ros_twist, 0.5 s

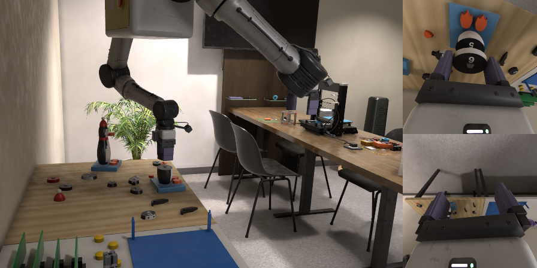R 536 -104 1135, 0 0 -100, 0 -100 0, 94. L 137 177 931, 0 0 -100, -8 -100 0, 65. Base. Camera -377 -1110 1323, 45 87 -22, 89 -45 4

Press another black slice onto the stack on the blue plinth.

right_twist: {linear: {x: 0.000, y: 0.000, z: 0.000}, angular: {x: 0.00, y: 0.00, z: 0.00}}
right_gripper: {position: 0.094}
left_twist: {linear: {x: 0.001, y: -0.001, z: -0.057}, angular: {x: 0.00, y: 0.00, z: 0.00}}
left_gripper: {position: 0.055}
cmd_vel: {linear: {x: 0.000, y: 0.000}, angular: {z: 0.000}}
